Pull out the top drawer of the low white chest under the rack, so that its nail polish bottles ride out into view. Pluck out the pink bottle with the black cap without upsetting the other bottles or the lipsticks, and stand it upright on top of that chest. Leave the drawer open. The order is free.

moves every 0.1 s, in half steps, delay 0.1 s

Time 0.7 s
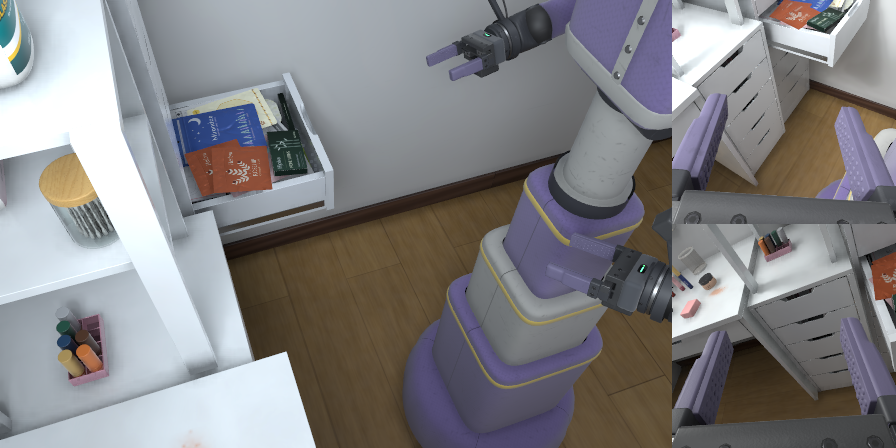C553 R544654447410515459465532588068e618604448 L573654355423522560563524573068e636610362

R499538502e498538499 L500538500e501536498
R500542500e497542498 L500542500e499540497
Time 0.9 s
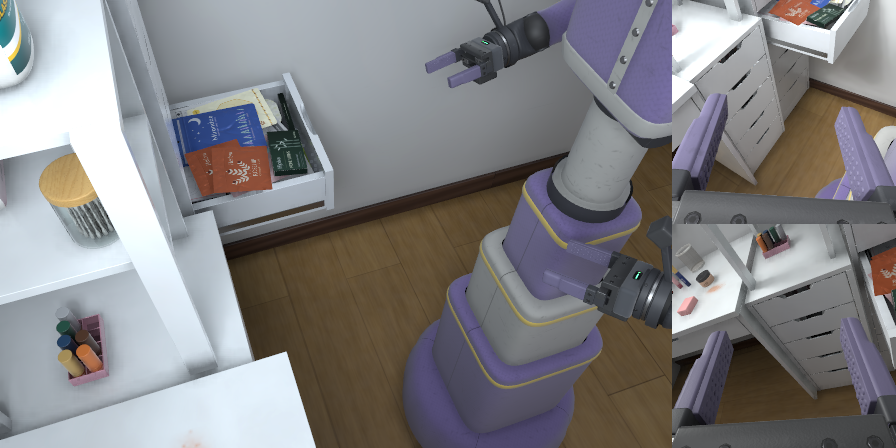C553 R544658447410515459465532588068e618607448 L573658355423522560563524573068e636613362

R500548500e494544498 L498548499e498542496
R500550500e491546499 L498550499e496542495
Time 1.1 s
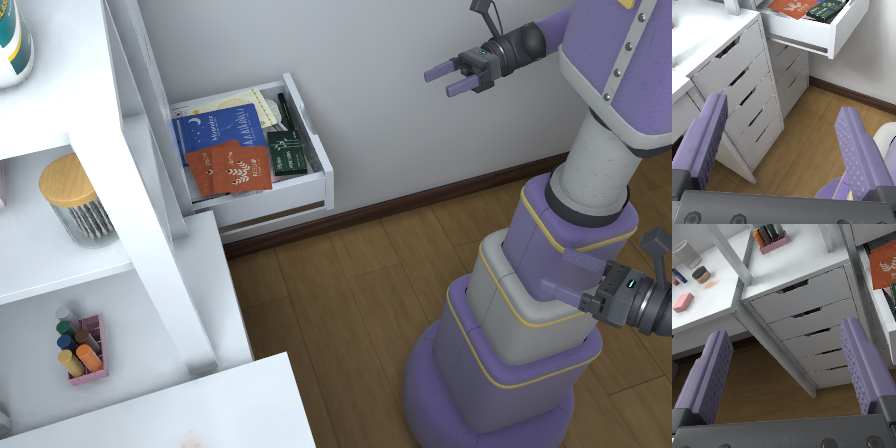C553 R544665447410515459465532588068e617615447 L573665355423522560563524573068e636620361

R498544499e497542498 L500544500e499540497
R498540499e498540499 L500540500e501538498
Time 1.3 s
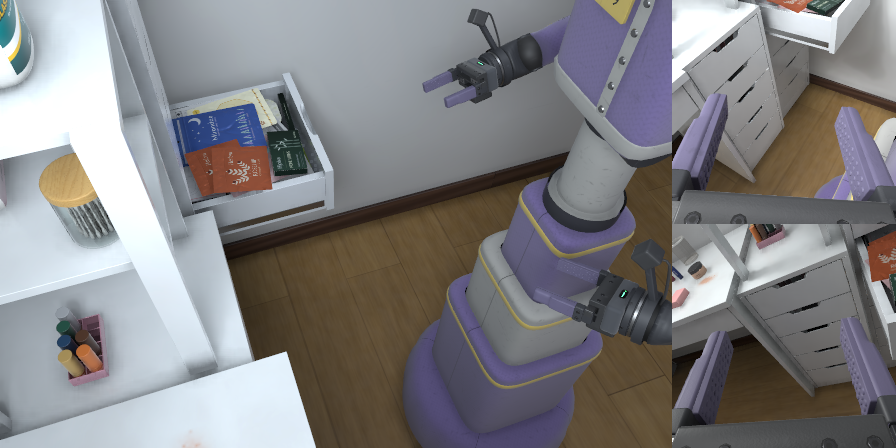C553 R544669447410515459465532588068e616617447 L573669355423521560563524574068e636623361

R500540500e500538500 L500540500e501538498
R500540500e500538500 L500540500e500538500
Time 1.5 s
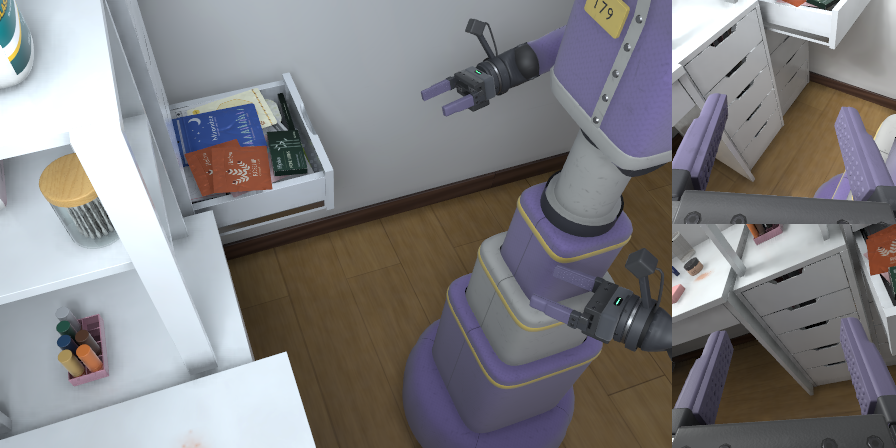C553 R544673447410515459465532588068e616622447 L573674355423522560563524574068e636627361

R500540500e499540497 L500540500e500538500
R500538500e501538498 L500538500e502538501
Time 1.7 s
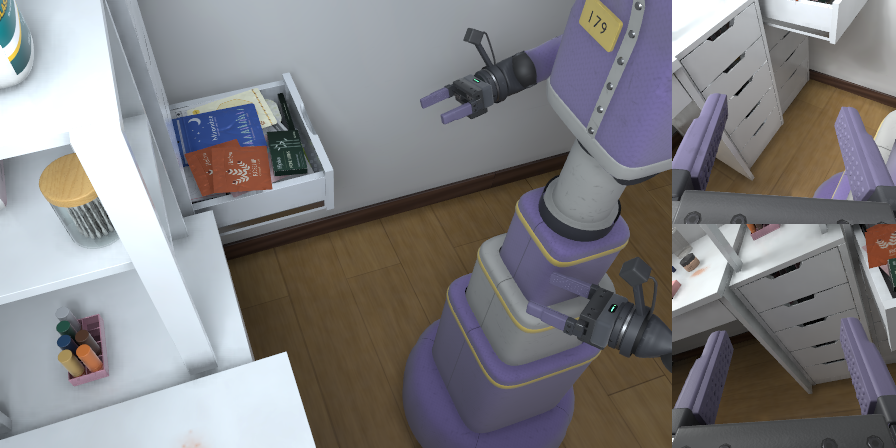C553 R544678447410515459465532588068e616626447 L573678355423522560563524574068e636631360

R500538500e501538498 L500538500e502538501
R500542500e498540499 L500542500e500540500
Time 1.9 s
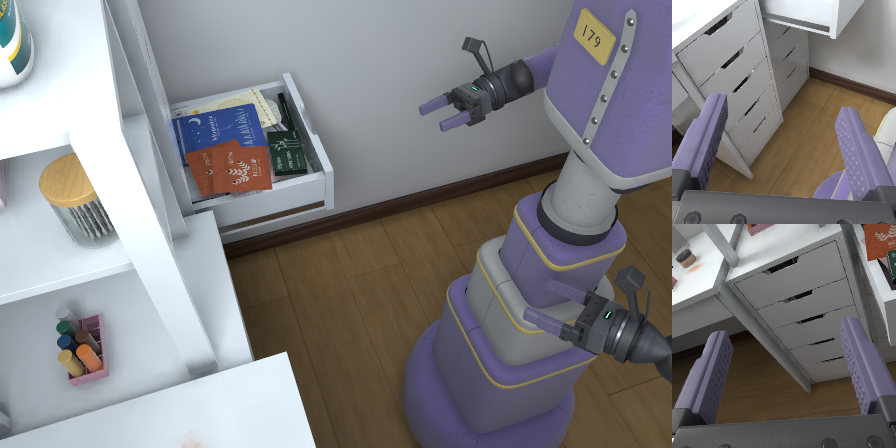C553 R544682447410515459465532588068e616631447 L573683355423522560563524574068e636636360

R500540500e498540499 L500540500e501540498
R500542500e498540499 L500540500e501540498
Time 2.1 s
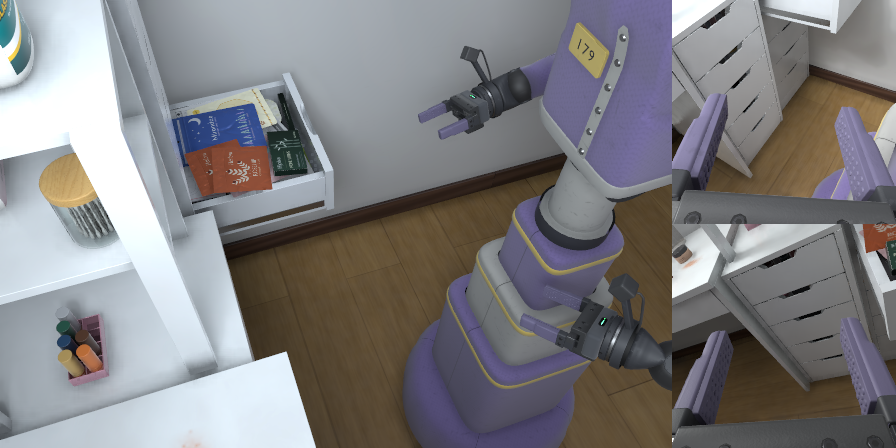C553 R544687447410515459465532588068e616635447 L573687355423522560563524574068e636640360

R502540501e498540499 L500540500e500540500
R500538500e501538498 L500538500e500538500
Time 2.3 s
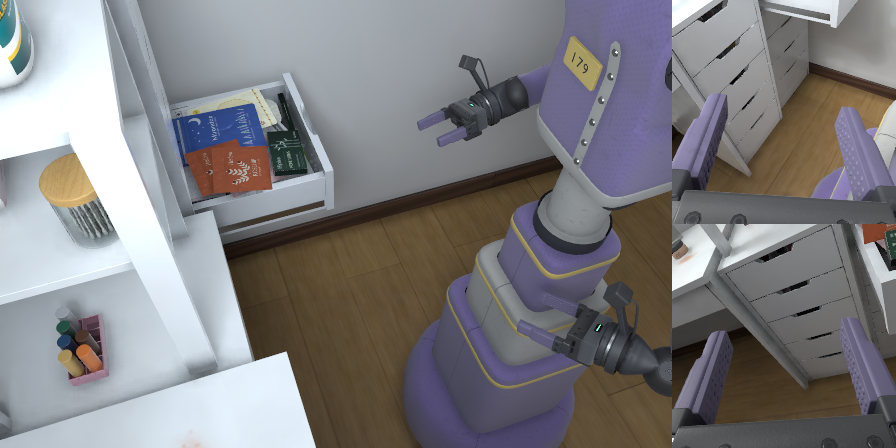C553 R544692447410515459465532588068e615640447 L573692355423522560563524573068e636645360

R500542500e498540499 L500540500e498538499
R500542500e497540498 L500542500e498538499
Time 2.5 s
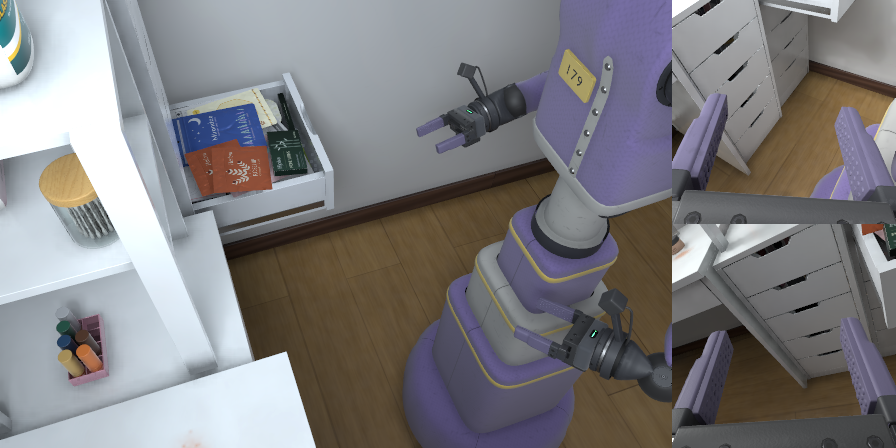C553 R544697447410515459465532588068e615646446 L573698355423522560563524573068e636651360

R500538500e498538499 L500540500e500538500
R500538500e501538498 L500538500e501538498
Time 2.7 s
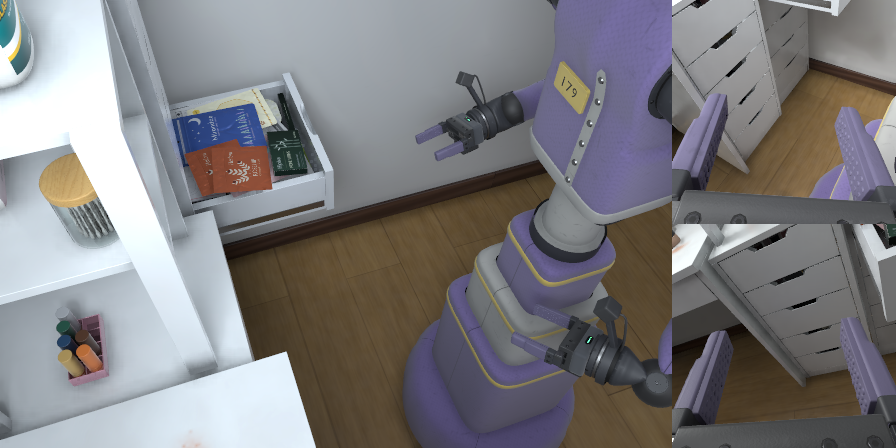C553 R544701447410515459465532588068e615649446 L573701355423522560563524574068e635653360

R500542500e498540499 L500542500e501540498
R499540502e498540499 L500542500e500540500
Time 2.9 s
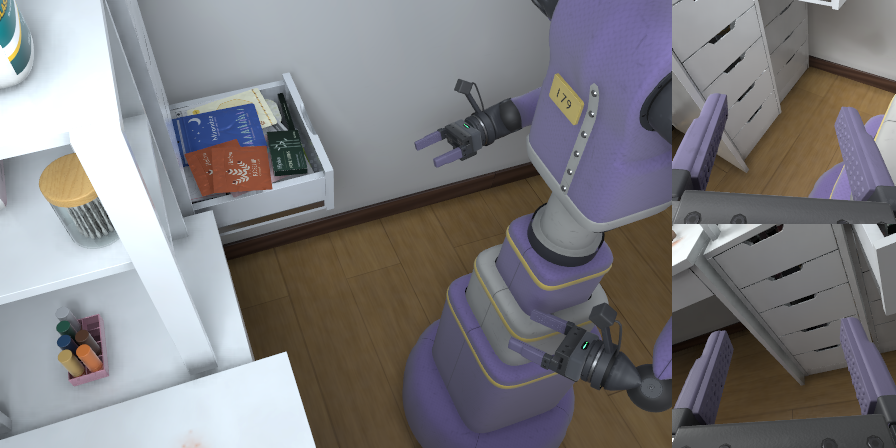C553 R544705447410515459465532588068e615653446 L573705355423522560563524573068e635658360

R499542502e497540498 L500542500e500540500
R500542500e499540497 L502540501e500538500
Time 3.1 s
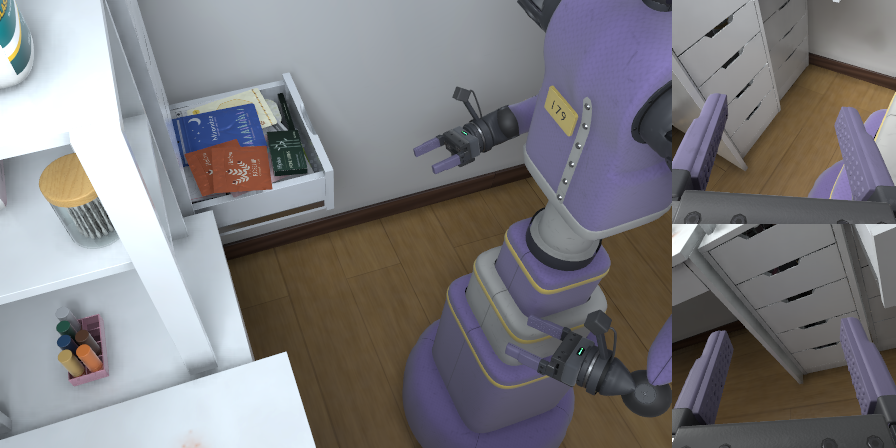C553 R544710447410515459465532588068e614658446 L573710355423522560563524574068e635662359

R500542500e499540497 L500540500e500540500
R502542501e498540499 L500542500e498540499
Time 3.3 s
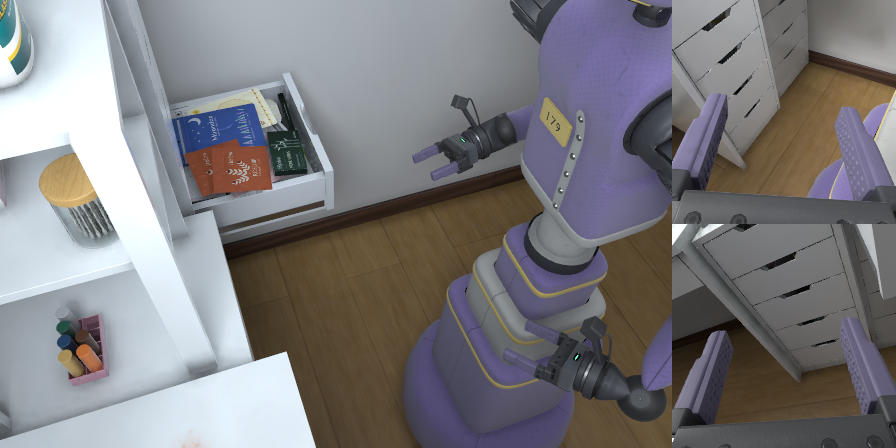C553 R544716447410515459466532588068e614665446 L573716355423522560563524573068e635669359

R502542501e497540498 L500542500e498540499
R500542500e497540498 L500542500e498540499
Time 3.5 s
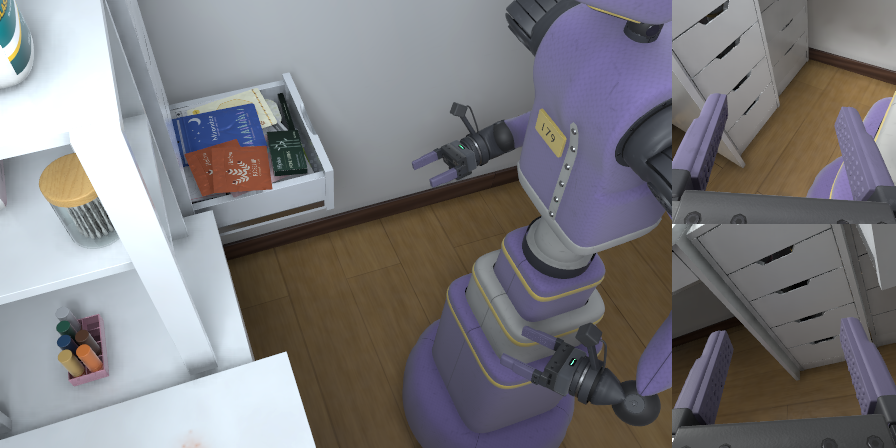C553 R544720447410515459466532588068e614667446 L573720355423522560563524574068e635671359

R500540500e498540499 L500542500e498540499
R500540500e499538497 L502540501e500538500
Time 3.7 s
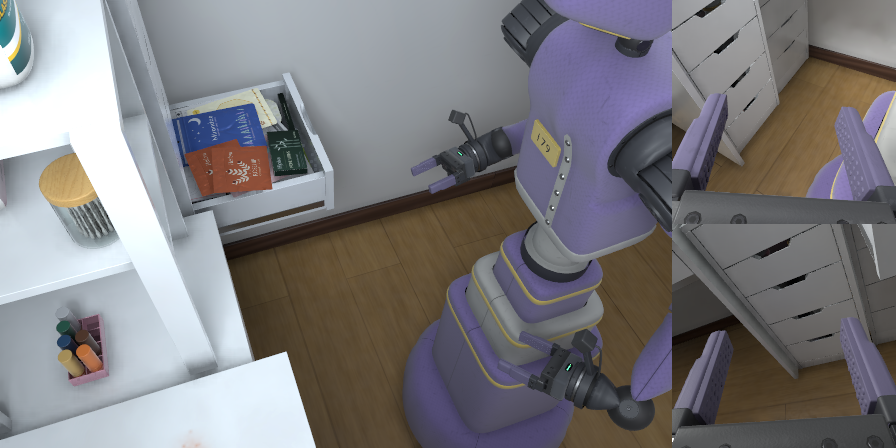C553 R544724447410515459465532588068e613672445 L573724355423522560563524574068e635676359

R500542500e497540498 L502540501e498538499
R500540500e497538498 L500540500e498538499
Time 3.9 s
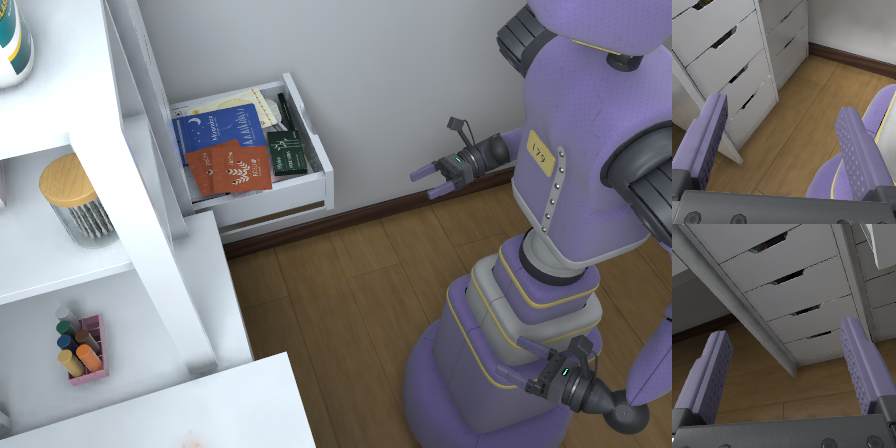C553 R544729447410515459466532588068e613676445 L573729355423522560563524574068e635680359

R500538500e498538499 L500540500e498538499
R500540500e497538498 L500540500e498538499
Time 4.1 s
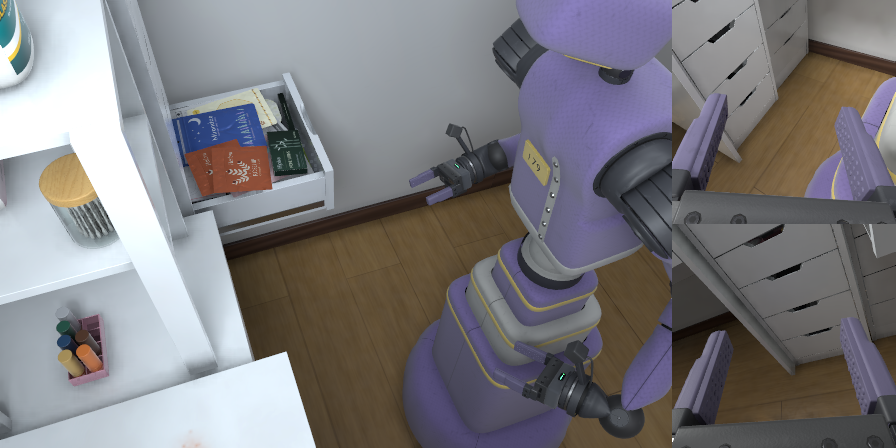C553 R544733447410515459466532588068e613680445 L573734355423522560563524574068e635684359

R500542500e495540497 L500540500e498538499
R502542501e495540497 L500540500e498538499
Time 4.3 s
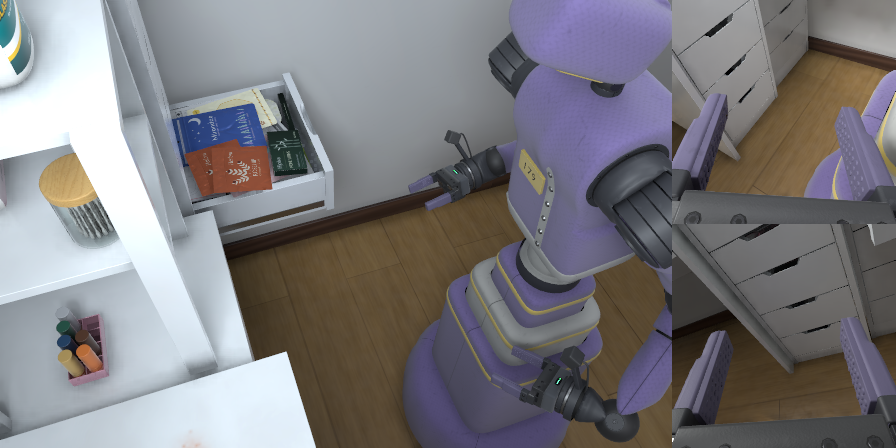C553 R544738447410515459466532588068e612685445 L573738355423522560563524574068e634689359

R502538501e497538498 L500540500e498538499
R500536500e499536497 L500536500e500536500
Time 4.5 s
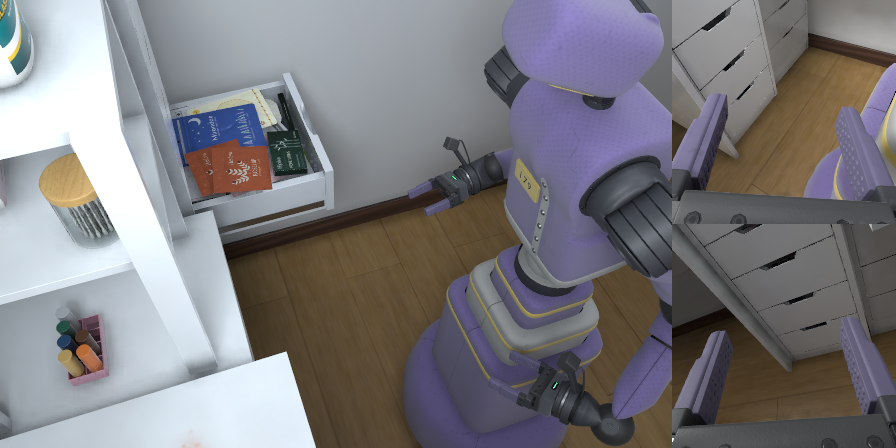C553 R544743447410515459465532588068e612689445 L573743355423522560563524574068e634693359

R500532500e502534497 L500532500e503534499
R500528500e504530498 L502528501e504530501
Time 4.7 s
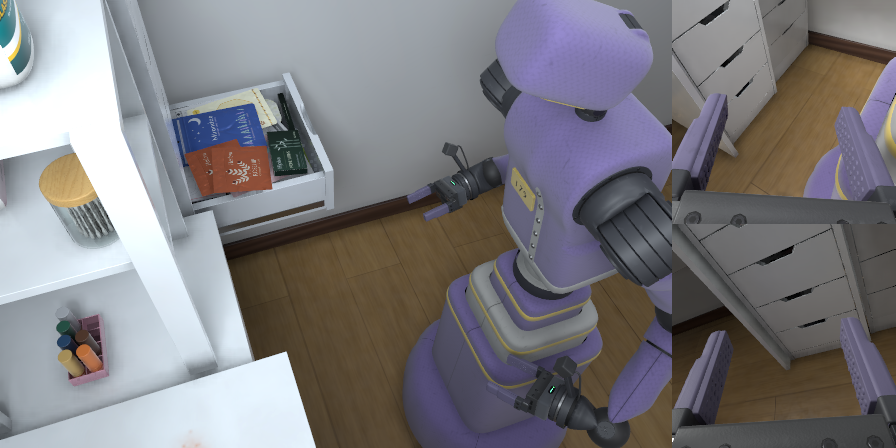C553 R544746447410515459465532588068e611693444 L573747355423522560563524574068e634697358

R502522501e501522498 L502520501e502522501
R500514500e499514497 L500514500e498514499
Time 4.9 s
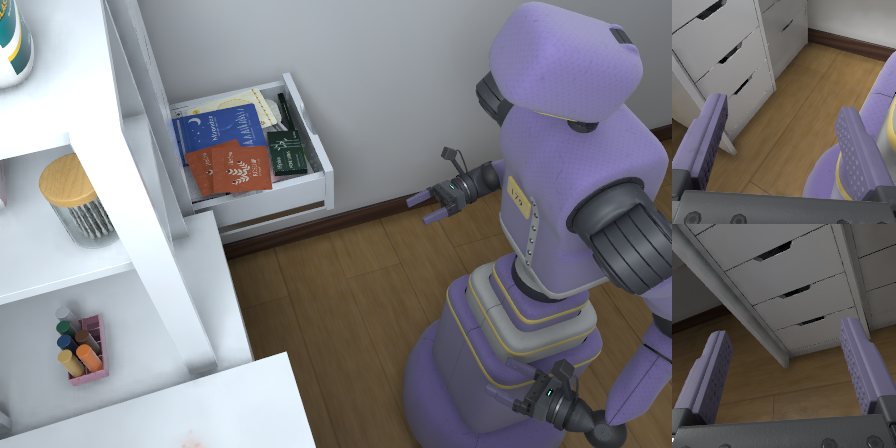C553 R544749447410515459466532588068e612697444 L573750355423522560564524573068e635701359

R500508500 L500508500e499506497
hold
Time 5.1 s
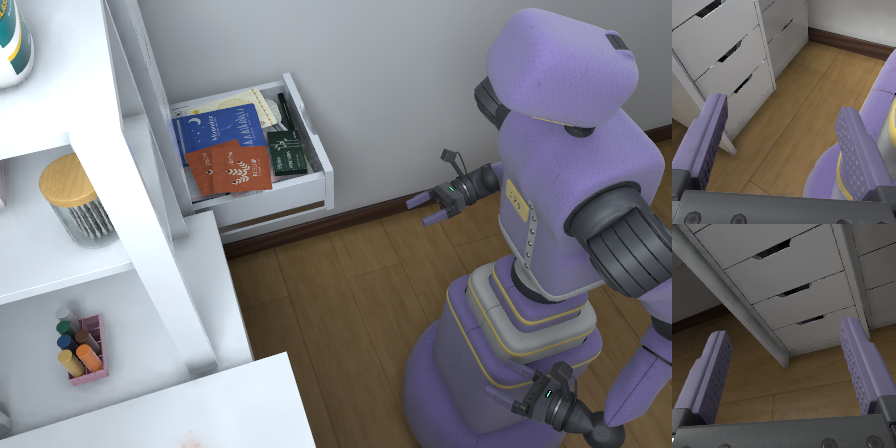C553 R544750447410515459465532588068e612699444 L573751355423522560563524574068e635702359

hold
hold
R502510501e499510497 L502510501e501508496
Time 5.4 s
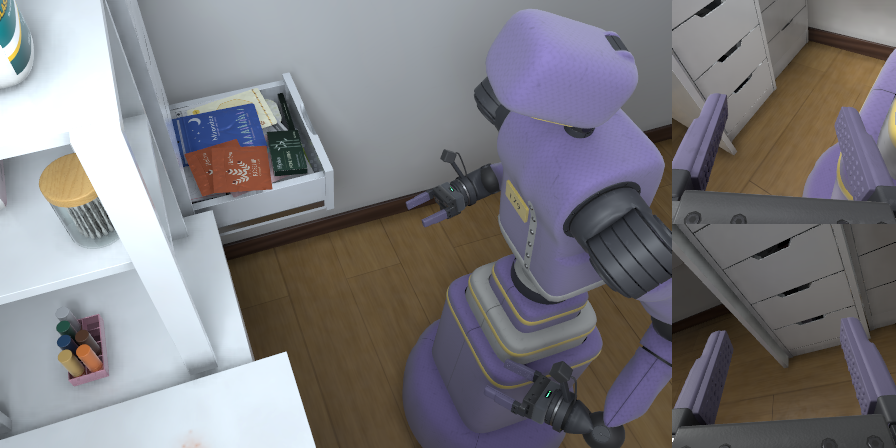C553 R544751447410515459465532588068e612699444 L573751355423522560563524574068e635702358

R502524501e498524496 L502526501e502520494
R500534500e498532496 L502534501e502528494
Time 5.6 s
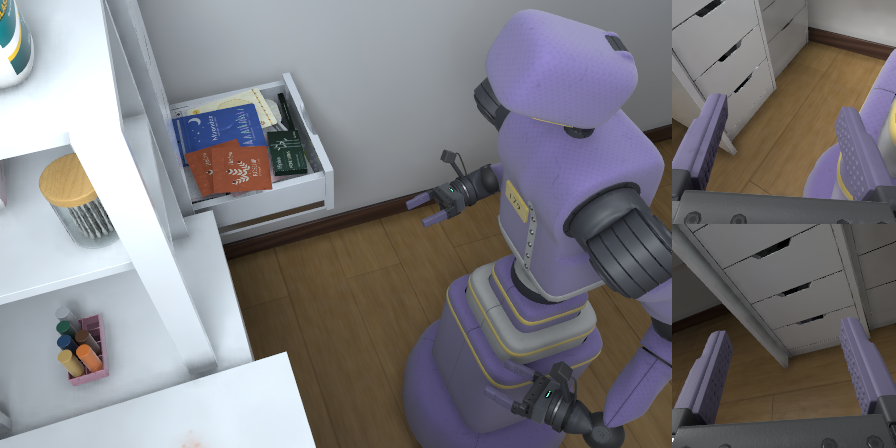C553 R544752447410515459465532588068e611700444 L573752355423522560563524573068e635703358

R500532500e498532496 L500532500e502528494
R500518500e498520496 L500518500e502518494
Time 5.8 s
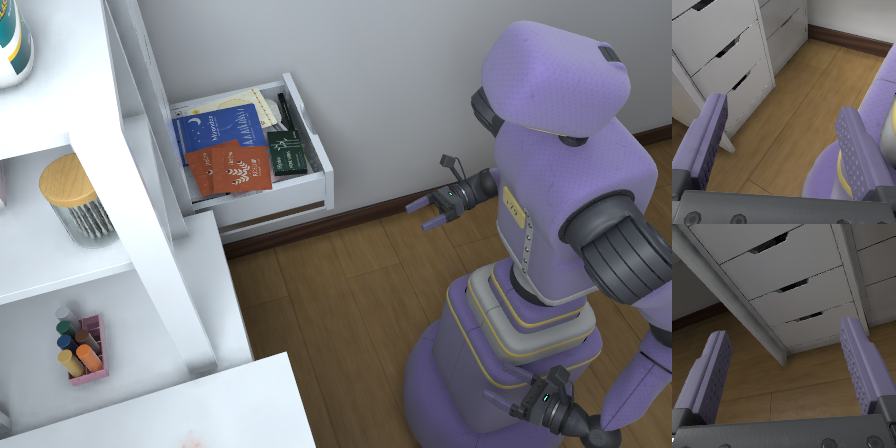C553 R544756447410515459466532588068e611704443 L573756355423522560564524573068e635706357

hold
hold
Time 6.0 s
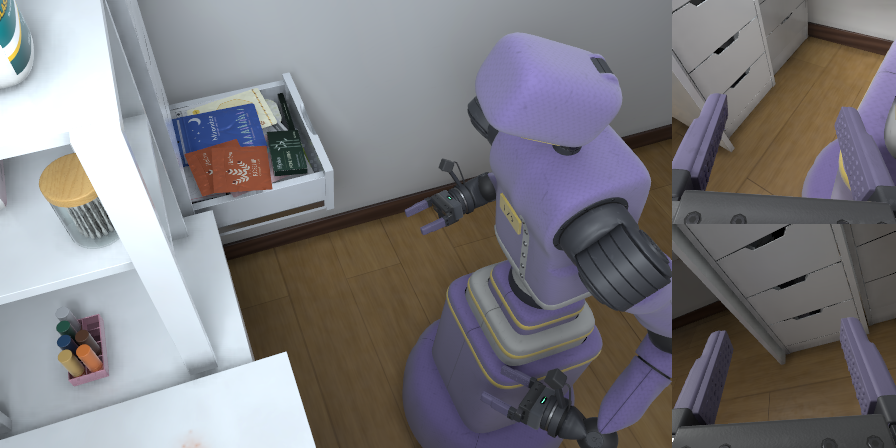C553 R544758447410515459465532588068e611706443 L573758355423522560563524574068e635709356

R489496481492504494500
R473488458483506489500 L500500500
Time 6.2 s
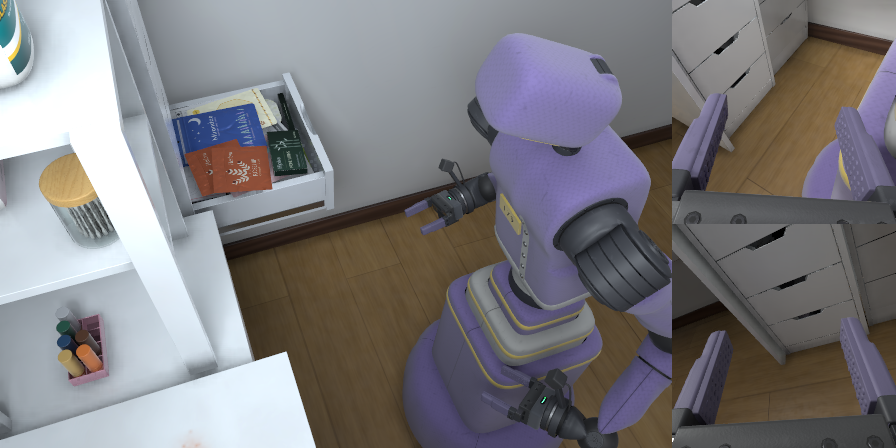C553 R544758447410515459465532588068e611706443 L573758355423522560563524574068e635708356

R461482443476510486500
R453480434471512483500
